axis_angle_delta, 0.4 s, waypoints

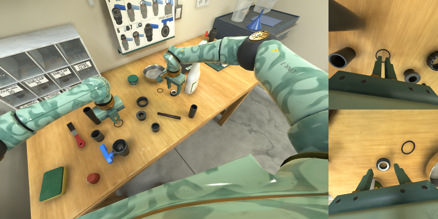R 586 -222 41, 6 -10 -99, 86 52 0, 59. L 479 109 34, -1 -1 -100, 39 -92 0, 10. Base. Head -17 54. Camera 129 -22 532, 56 -17 -81, -30 -96 0

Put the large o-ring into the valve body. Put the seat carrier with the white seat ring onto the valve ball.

right position: 0.2 -0.2 -2.4; rotation: 0.01 0.01 -1.00 0.3
left position: 0.2 0.2 -2.1; rotation: -0.01 -0.73 -0.68 0.1; gripper: 1.0
